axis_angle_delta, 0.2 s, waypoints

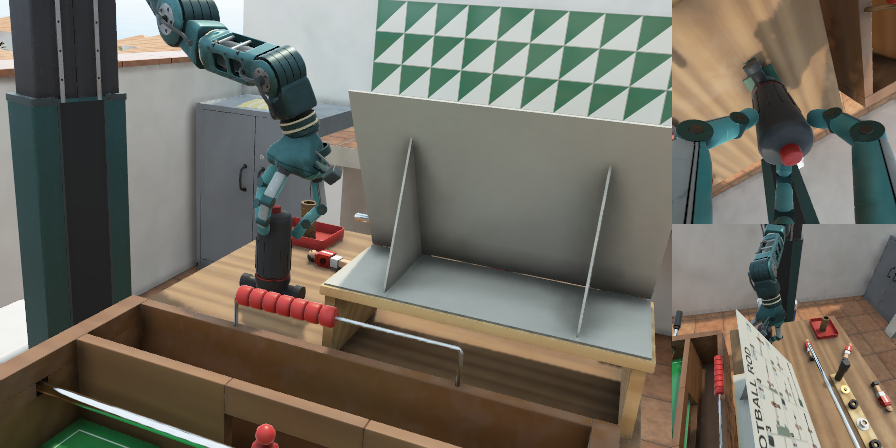R 592 -76 138, -20 -21 -96, -66 -70 29, 60, tips 0 -39 153, 32 18 152, -34 19 153. Camera 1301 -855 480, -57 76 -31, 79 61 6

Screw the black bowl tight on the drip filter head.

position: 0.0 0.0 0.0; rotation: -0.01 0.00 1.00 29.5; gripper: 6.7; thumb: 0.0 -0.2 0.0; index: 0.4 0.3 0.0; middle: -0.2 0.1 0.0
